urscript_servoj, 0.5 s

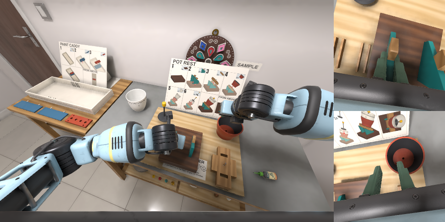R joints 99 54 -81 121 -130 88 81, 524 -261 948, 51 -14 -85, -25 -97 1, 32. L joints 79 15 -79 109 -149 90 68, 466 -26 851, 48 -15 -87, -30 -95 0, 11. Torso joints 434. Base. Head 0 47. Camera 178 0 1344, 68 0 -73, 0 -100 0
servoj([1.7287, 0.9365, -1.4118, 2.1175, -2.2716, 1.5312, 1.4159]) # right
rq_move(182) # right
servoj([1.3827, 0.2616, -1.3821, 1.9073, -2.6076, 1.5694, 1.1797]) # left
rq_move(228) # left
set_torso([0.434])
set_base([0.000, 0.000, 0.0000])
set_head([0.0000, 0.8186])

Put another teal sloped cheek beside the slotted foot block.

servoj([1.3809, 0.2619, -1.3846, 1.9072, -2.6118, 1.5675, 1.1811]) # left
rq_move(182) # left
set_base([0.000, 0.000, -0.0001])
